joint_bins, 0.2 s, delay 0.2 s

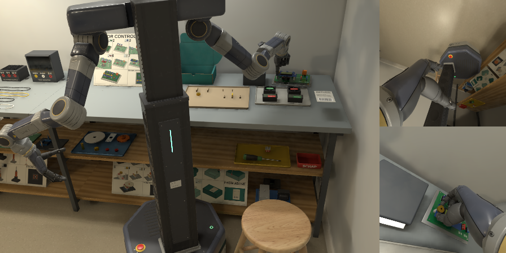R joints -76 -54 120 61 58 -58 -21, 295 -727 865, 2 0 -100, 80 -60 2, 12, tips 15 29 125, 16 67 126, 7 45 70, -10 42 62, -22 41 55. L joints -36 -52 76 69 67 -100 56, 25 425 748, 26 -89 -38, 48 -23 85, 96, tips 15 12 123, 21 -106 124, 4 -106 125, -13 -107 122, -28 -104 102. Torso joints 600. Base. Camera -1228 220 1545, 83 -24 -50, -30 -95 -6

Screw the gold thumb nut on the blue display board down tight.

128 128 128 128 128 128 128 0 128 132 127 128 125 127 128 128 128 128 128 128 128 128 128 128 128 128 128 128 128 128 255 128 128 128 128 128 128 128 128 128 128 128 128 128 128 128 128 128 128 128
